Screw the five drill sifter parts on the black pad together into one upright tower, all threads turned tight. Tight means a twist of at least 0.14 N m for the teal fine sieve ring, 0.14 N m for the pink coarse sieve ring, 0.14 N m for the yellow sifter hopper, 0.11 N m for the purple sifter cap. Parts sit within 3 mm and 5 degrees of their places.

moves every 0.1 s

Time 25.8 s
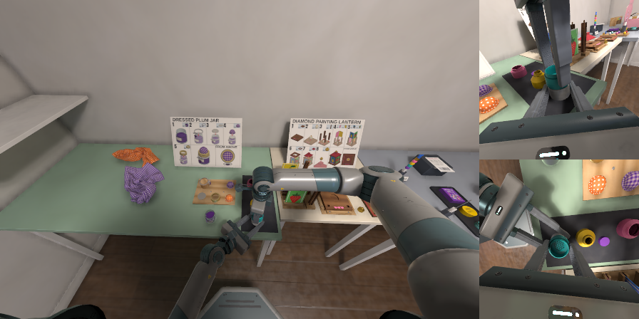C545 R519673332500600500538500593052e602598319 L521681334568531566570500428050e440657211

R500499499501569500500
R500499499501570500500e499523487
R499499499500569500500
R499500499500569501500
R499500499500569501500
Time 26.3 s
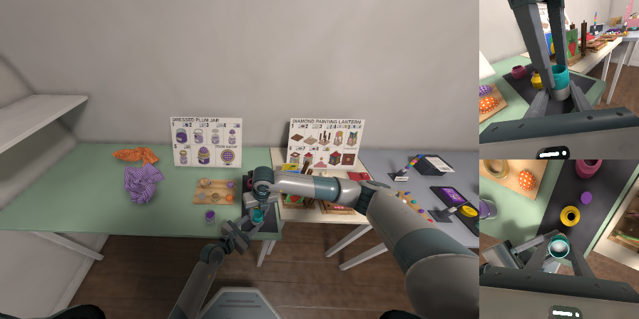C545 R519673332500600500599500514052e602608313 L521681334568531566570500428050e440657211

R500499498500569500500
R500499498500568500500e493523485
R499499498500562500500e496512492
R499499499500554500500e498507495
R499499499500549500500
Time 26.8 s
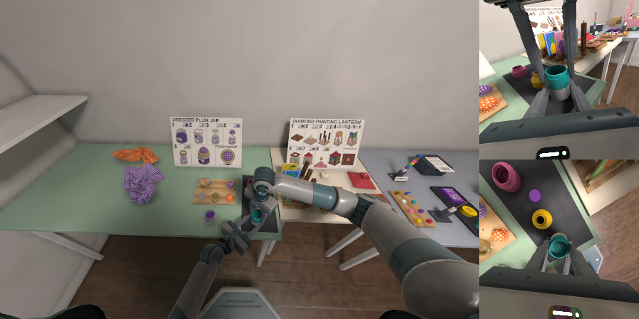C545 R520673332500600500567500426052e600616308 L521681334568531566570500428050e440657212

R499499499500547500500
R499500499501547500500
R499499499501544500500
R499500499501532500506
R500500499500517500500
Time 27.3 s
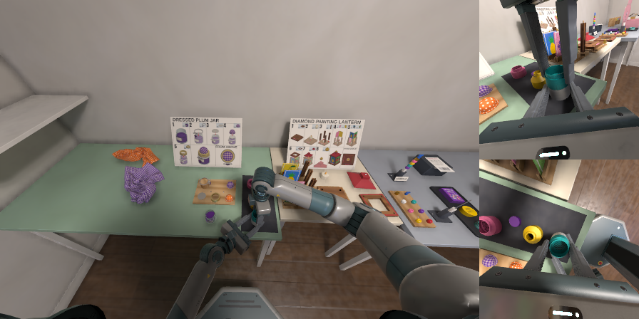C545 R519673332500600500510500400053e597623303 L521681334569531566569500428050e439657212

hold
hold
hold
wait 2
R500499499500501500518
hold
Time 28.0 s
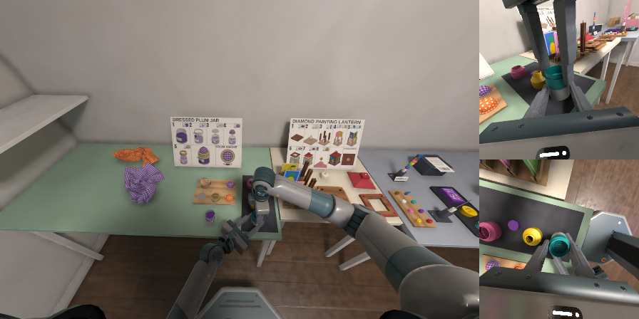C545 R520673332500600500505500400064e597624303 L521681334569531566569500428050e439657212

hold
hold
R499496500500496500500
R499491500500488500500
R499482500500475500500
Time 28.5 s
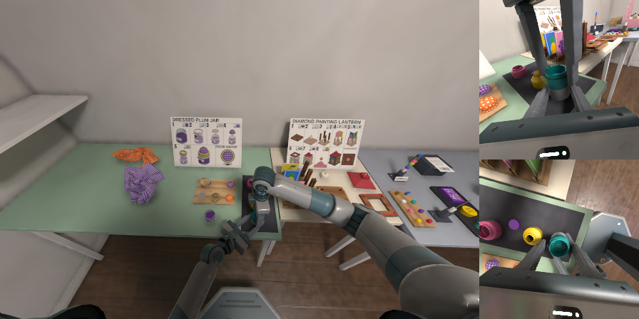C545 R519672332500600500510500400070e597623303 L521681334568531566570500429050e440657212

R499474501500461500500e511462528
R499472508500450500500e512452534
R499477521500445500500e508451534
R498485532500443500500
R498492543500443500500
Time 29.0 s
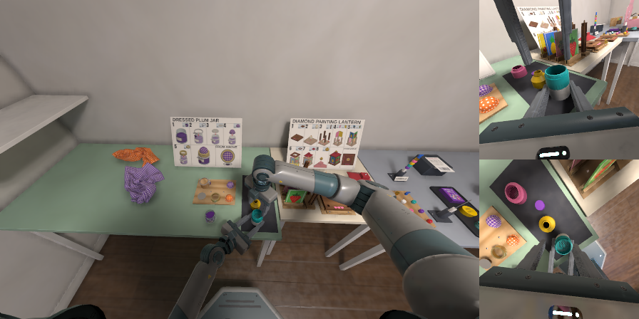C545 R519663338500600500572500431070e600606316 L521681334568531566570500428050e440657212

R497497548500442500500
R497501551500443500500
R496504550500443500500
R497505550501444500500e484472519
R497506549501445500500e482474518
